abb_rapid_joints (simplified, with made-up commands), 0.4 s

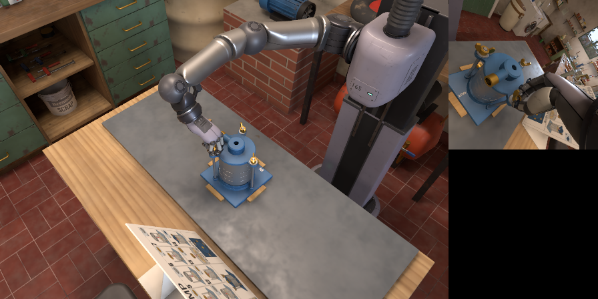R joints 102 31 74 43 -39 -92 -91, 581 -166 1035, 0 0 -100, -20 98 0, 8, tips 12 28 105, 20 50 105, 5 47 105, -8 36 47. Torso joints 783. Base. Camera 937 292 1755, -41 -47 -78, -73 68 -3
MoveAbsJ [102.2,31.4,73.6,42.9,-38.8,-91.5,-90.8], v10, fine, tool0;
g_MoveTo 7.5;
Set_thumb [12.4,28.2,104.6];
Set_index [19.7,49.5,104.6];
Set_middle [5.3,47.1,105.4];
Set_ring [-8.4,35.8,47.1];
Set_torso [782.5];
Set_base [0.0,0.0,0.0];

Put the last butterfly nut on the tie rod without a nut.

MoveAbsJ [110.9,46.7,66.4,72.4,-46.0,-61.2,-51.2], v300, fine, tool0;
g_MoveTo 0.0;
Set_thumb [13.3,43.2,99.6];
Set_index [18.7,43.5,103.6];
Set_middle [5.0,40.5,102.3];
Set_ring [-8.4,35.9,47.0];
Set_base [-0.1,-0.1,0.0];
